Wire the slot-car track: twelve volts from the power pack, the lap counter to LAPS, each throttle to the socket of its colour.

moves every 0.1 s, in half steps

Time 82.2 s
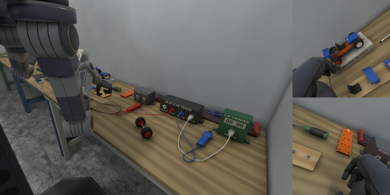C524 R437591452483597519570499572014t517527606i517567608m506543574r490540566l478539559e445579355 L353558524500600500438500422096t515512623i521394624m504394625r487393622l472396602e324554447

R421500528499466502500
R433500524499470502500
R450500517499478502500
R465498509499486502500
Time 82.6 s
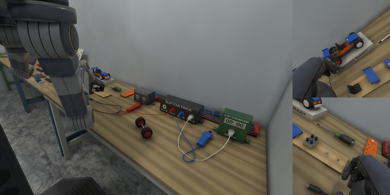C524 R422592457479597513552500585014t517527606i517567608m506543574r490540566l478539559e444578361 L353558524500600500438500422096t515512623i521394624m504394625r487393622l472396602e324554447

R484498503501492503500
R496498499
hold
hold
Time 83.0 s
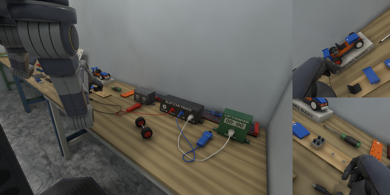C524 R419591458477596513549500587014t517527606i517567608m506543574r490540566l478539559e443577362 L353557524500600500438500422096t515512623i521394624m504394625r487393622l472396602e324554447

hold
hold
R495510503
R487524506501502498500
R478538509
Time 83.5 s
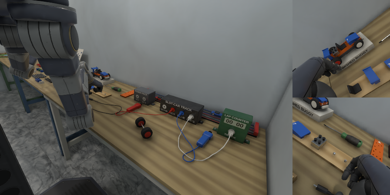C524 R418594459478597513550500587014t517527606i517567608m506543574r490540566l478539559e443577362 L353558524500600500438500422096t515512623i521394624m504394625r487393622l472396602e324554447

R473546512500502500500
R478548509
R488544504
R494536500
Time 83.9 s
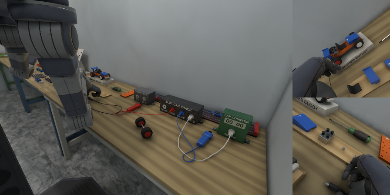C524 R414604461478597513550500586014t517527606i517567608m506543574r490540566l478539559e443577362 L353558524500600500438500422096t515512623i521394624m504394625r487393622l472396602e324554447

R499526497
hold
R501502498
Rt500504500i500496500
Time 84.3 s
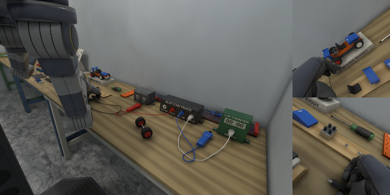C524 R413608461478597513550500586014t517527606i517567608m506543574r490540566l478539559e443578361 L353557524500600500438500422096t515512623i521394624m504394625r487393622l472396602e324554447

Rt500505500i500495500
hold
Ri500495500
Ri500495500
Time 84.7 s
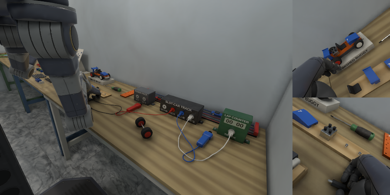C524 R413608462478597513550500586006t517531606i518562608m506543574r490540566l478539559e443578361 L353558524500600500438500422096t515512623i521394624m504394625r487393622l472396602e324554447

Rt500502500
Rt500503500i500495500
Rt500503500i500495500
hold
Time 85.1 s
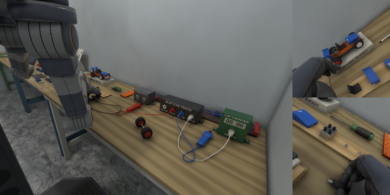C524 R413608462478597513550500586002t517533606i518557608m506543574r490540566l478539559e443578361 L353558524500600500438500422096t515512623i521394624m504394625r487393622l472396602e324554447

Rt501508496i502492495m500500498r500500499
Rt503518489i504484488m500500497r500500497l501500498
Rt504525482i506478481m500500497
Rt503520487i504481486m500500497r500500497l501501497
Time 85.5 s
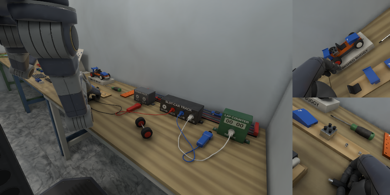C524 R413608461478597513550500586000t518536604i519556606m506543571r490540563l479540557e443578361 L353558524500600500438500422096t515512623i521394624m504394625r487393622l472396602e324554447

Rt502517491i504483490m500500497r500500497
Rt501512495i502487494m500500497l501500498
Rt501510496i502489495m500500497r500500497l500500498
Rt501512494i502487493m500500497l500500498
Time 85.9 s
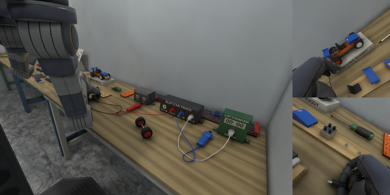C524 R413608461478597513550500586000t517536605i521556608m506543568r490540560l479540554e443578361 L353557524500600500438500422096t515512623i521394624m504394625r487393622l472396602e324554447

Rt502515491i501484490m500500497r500500497l500500498
R501494498t502514492i501485491m500500497r500501497l500501498
R501482498t503515492m500500497l500501498
R501470498500504500500t502511494i501488493m500501498l500501498
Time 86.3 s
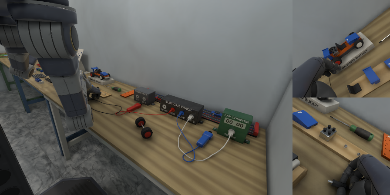C524 R413606461478597513551500586000t517536605i519556607m506543564r490541557l479541552e443577361 L353558524500600500438500422096t515512623i521394624m504394625r487393622l472396602e324554447

R501464498500510500500r499501499
R499462497503518499500m500501499l500501499
R499460496503526499500t503511495m500501499r499501499
R503458497503532499500
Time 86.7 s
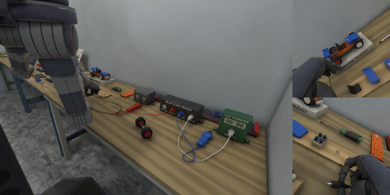C524 R413597461481597517564499577000t516536605i523556608m506545563r490542556l478542551e441576365 L353558524500600500438500422096t515512623i521394624m504394625r487393622l472396602e324554447

R511458497501536498500
R520464496501536498500
R530472497501536498500
R539482498501536498500
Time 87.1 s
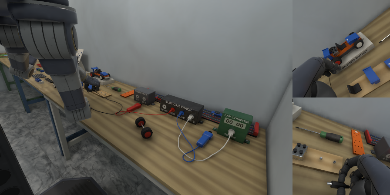C524 R419590462487597522582497557000t517536606i523556608m506545562r490542556l478542551e438574370 L353558524500600500438500422096t515512623i521394624m504394625r487393622l472396602e324554447

R542488499503536499500
R543494497503536499500t504511494r500501500
R543494497501536498500
R542494499501536498500
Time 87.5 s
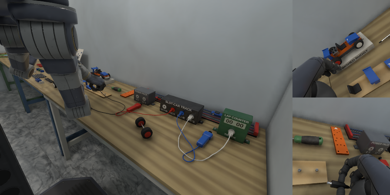C524 R429589462495596526594496533000t517535605i523556608m506545562r490543556l478542551e436572373 L353558524500600500438500422096t515512623i521394624m504394625r487393622l472396602e324554447

R542496499501538498500
R543496497501538498500e487488519
R544496496501536498500
R542498493499536497500
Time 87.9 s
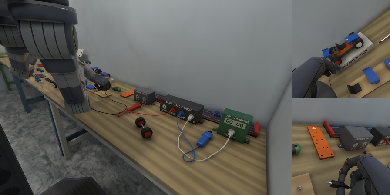C524 R437589462502596527600495509000t518535605i523556608m506545562r490543556l478542551e434570377 L353558524500600500438500422096t515512623i521394624m504394625r487393622l472396602e324554447

R543498491499536497500t504511494
R542498489501536498500
R542498487501536498500
R542498482501536498500
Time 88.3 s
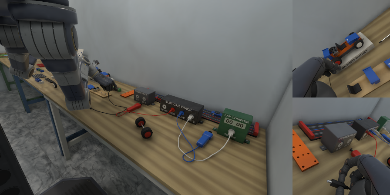C524 R447588460511596524598494481000t519535605i523556608m506545562r490543556l478542551e434567381 L353558524500600500438500422096t515512623i521394624m504394625r487393622l472396602e324554447

R542498482501536498500
R540500482499536497500
R539500479499538497500
R539500479501538498500e482486515
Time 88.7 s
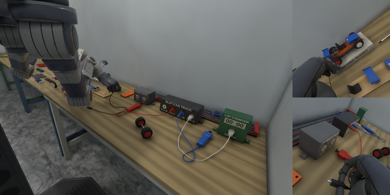C524 R457588456520596519587492451000t519535605i523556608m506545562r490543556l478542551e434565385 L353558524500600500438500422096t515512623i521394624m504394625r487393622l472396602e324554447

R539500477498536499500t503512494e468484513
R542500474498532499500e474486508
R553502469499526497500i498487492e494496500
R566504461501516498500e502510488
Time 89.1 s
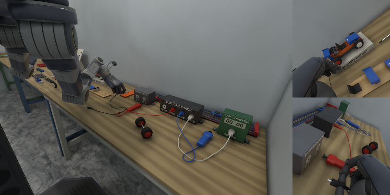C524 R467589450524596514574491434000t520535605i522556608m506545562r490543556l478542551e430563386 L353558524500600500438500422096t515512623i521394624m504394625r487393622l472396602e324554447

R580504451e498520474
R584504444e492522468
R582504439t502514492i500485490e499522466
R581506434t503517491i501483488e514524465
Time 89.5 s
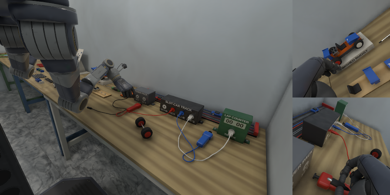C524 R483590440524596514574492433000t521535605i521556608m506545562r490543556l478542551e430568379 L353557524500600500438500422096t515512623i521394624m504394625r487393622l472396602e324554447

R581506434i501484489
R581506434t501512494i501489493r500501499
R579506434t500511495i502490494
R576508437i501489493
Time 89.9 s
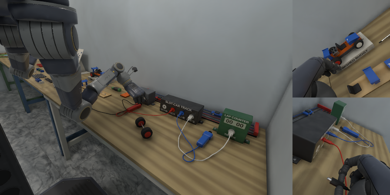C524 R503592424524596514574491433000t521535605i522556608m506545562r490543556l478542551e435573371 L353558524500600500438500422096t515512623i521394624m504394625r487393622l472396602e324554447

R573514438i498487491
R568520442i501488492
R559526450i502489494
R547526461
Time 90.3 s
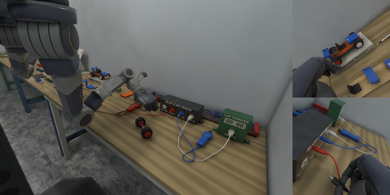C524 R517597413524596514574491433000t522535605i519556608m506545562r490544555l478542551e440576365 L353558524500600500438500422096t515512623i521394624m504394625r487393622l472396602e324554447

R533522471
R519514481
R508506490
hold
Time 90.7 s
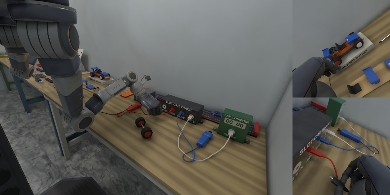C524 R521599410524596514574491433000t522535605i519556608m506545562r490544555l478542551e441577362 L353558524500600500438500422096t515512623i521394624m504394625r487393622l472396602e324554447

hold
R504500506498496499500
R511500512496488499500
R518498521494480498500t499511495i503488493
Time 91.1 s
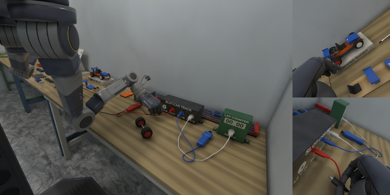C524 R522600412524596513577489438000t522535605i519556608m506545562r490544555l478542551e441577363 L353558524500600500438500422096t515512623i521394624m504394625r487393622l472396602e324554447

R525498527495474496500
R526498530495474496500
R525500527494474498500t500512494i503487492
R520498522494480498500t500511495i503488493
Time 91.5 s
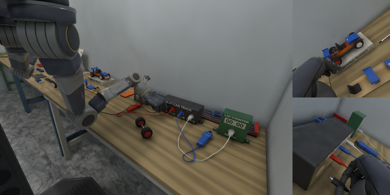C524 R528599418523596513588485454000t521535606i519556608m506545562r490544555l478542551e443576365 L353558524500600500438500422096t515512623i521394624m504394625r487393622l472396602e324554447

R516498516497488497500t499511495
R508498507
R502500501
hold
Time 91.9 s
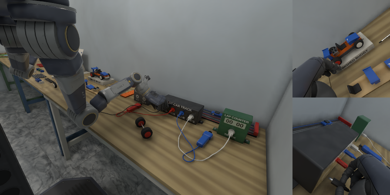C524 R529599420524596513589484457000t520535606i518556608m506545562r490544555l478542551e444576366 L353558524500600500438500422096t515512623i521394624m504394625r487393622l472396602e324554447

hold
hold
hold
R501500498504502501500
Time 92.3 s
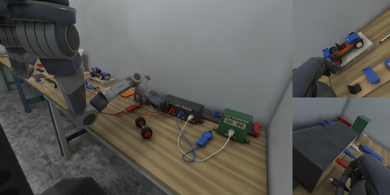C524 R529599420524596513589484457000t520535606i519556608m506545562r490544555l478542551e444576366 L353558524500600500438500422096t515512623i521394624m504394625r487393622l472396602e324554447

R501500498506506500500
R503498499507510498500
R503500499507510498500
R504500501506508500500
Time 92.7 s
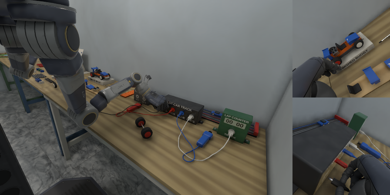C524 R530600420525595516586485451000t520535606i519556608m506545562r490544555l478542551e443576367 L353558524500600500438500422096t515512623i521394624m504394625r487393622l472396602e324554447

R504500506
R506498506
R507500504500502500500e496494518
R505500504500510500500
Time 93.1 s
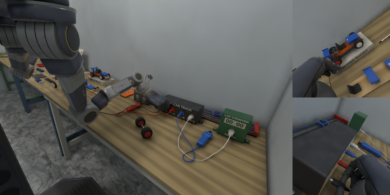C524 R531600422526595516584486448000t519535606i519556608m506545562r490544555l478542551e443575370 L353558524500600500438500422096t515512623i521394624m504394625r487393622l472396602e324554447

R503498505500520500500
R503498505500524500500t501513493i504485490
R503498505500524500500t502516491i504483488
Rt503518489i505481486
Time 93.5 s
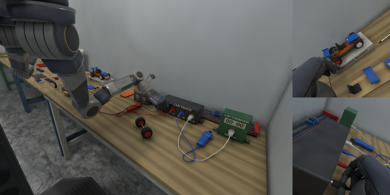C524 R531599423528595512575486435000t517536605i519556608m506545562r490544555l478542551e444571376 L353557524500600500438500422096t515512623i521394624m504394625r487393622l472396602e324554447

Rt504521487i505479484
R504498501501502498500t505523485i506477482
Rt505524484i506477481
hold
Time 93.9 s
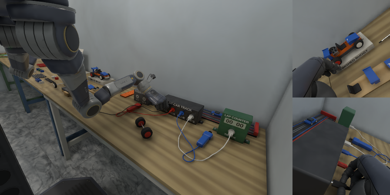C524 R531599423529595511574486434000t517536605i519556607m506545562r490544555l478542551e444571377 L353557524500600500438500422096t515512623i521394624m504394625r487393622l472396602e324554447

R501500503
R503500505502506501500
R504500508502514501500
R506498508500514500500
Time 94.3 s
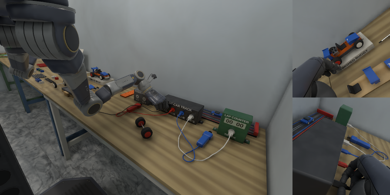C524 R531600423529595510569486429000t516536605i519556607m506545562r490544555l478542551e445570379 L353557524500600500438500422096t515512623i521394624m504394625r487393622l472396602e324554447

R506498508500512500500
R506496508500510500500
R507498511500510500500
R508498513500508500500
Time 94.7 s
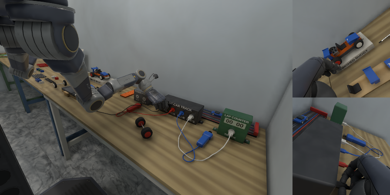C524 R531600423530595507563486424000t515537605i519556607m506545562r490544555l478542551e446567383 L353557524500600500438500422096t515512623i521394624m504394625r487393622l472396602e324554447

R509498516502508501500
R511496516502508501500
R511496516501506498500
R511498516501502498500
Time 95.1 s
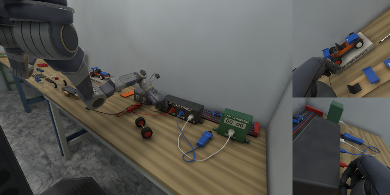C524 R532599424530595505558486420000t513537604i519556607m506545562r490544555l478542551e448565386 L353557524500600500438500422096t515512623i521394624m504394625r487393622l472396602e324554447

hold
hold
R505498510
hold
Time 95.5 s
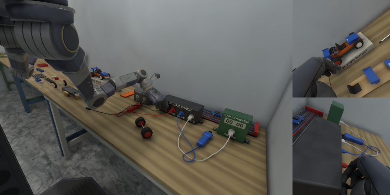C524 R533599425530595505558486420000t513537605i519556607m506545562r490544555l478542551e448565386 L353557524500600500438500422096t515512623i521394624m504394625r487393622l472396602e324554447

R504498508500490500500
R503498505500480500500
R501498503500476500500
R502500501500476500500
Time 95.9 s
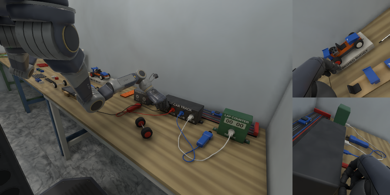C524 R532599425529595509568486428000t515537605i519556607m506545562r490544555l478542551e447568383 L353557524500600500438500422096t515512623i521394624m504394625r487393622l472396602e324554447

R501500498502470501500
R499500496502468501500t506523483i506477482
R499500496500478500500
hold
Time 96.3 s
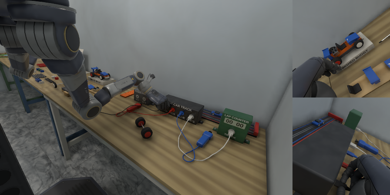C524 R532599424527595514579486441000t518536605i519556607m506545562r490544555l478542551e445572376 L353557524500600500438500421096t515512623i521394624m504394625r487393622l472396602e324554447

hold
R499498497t502519488i504482487
R501496498t500507497i501493497
Rt500499500i500500501
Rt500498500i500501500
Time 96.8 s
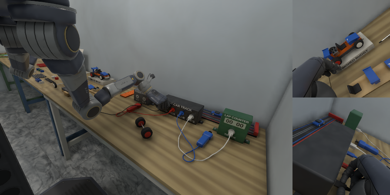C524 R532599424527595514579486441001t517535606i518557608m506545562r490544555l478542551e445572376 L353558524500600500438500422096t515512623i521394624m504394625r487393622l472396602e324554447

Rt501497499i500502499
Rt501496499i500503499
Rt500494501i499506499m500499505r500498504l500498503
Rt500496501m500498507l501497505
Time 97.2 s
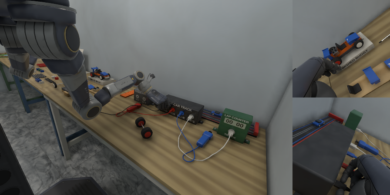C524 R532599424527595514580486441008t518530605i518561607m506545563r490543556l478542551e445572375 L353558524500600500438500422096t515512623i521394624m504394625r487393622l472396602e324554447

R499498497t499497501i499505500m500499508r500498507l501498506
R497484495t499498500i499504500m500500506r500499504
R494468492500498500500t500498500m500500505l500500504
R483456488500490500500t500499500i500502500r500500502l500500502
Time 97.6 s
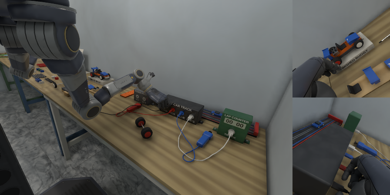C524 R532597424527595514580486441013t517527606i517566607m506543572r490541562l479540557e444572376 L353558524500600500438500422096t515512623i521394624m504394625r487393622l472396602e324554447

R468456487501482503500r500500502l500500502
R451470490501474503500r500500502
R434486495501468503500r500500502
R427498497501464503500
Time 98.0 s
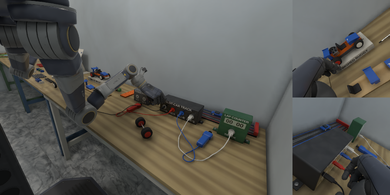C524 R521589423523595520590488457014t517526606i517568607m506543574r490541565l478540559e441576366 L353558524500600500438500422096t515512623i521394624m504394625r487393622l472396602e324554447

R425502498501464504500r500499501
R425502498501464504500
R427500499501464504500
R427500499499464504500
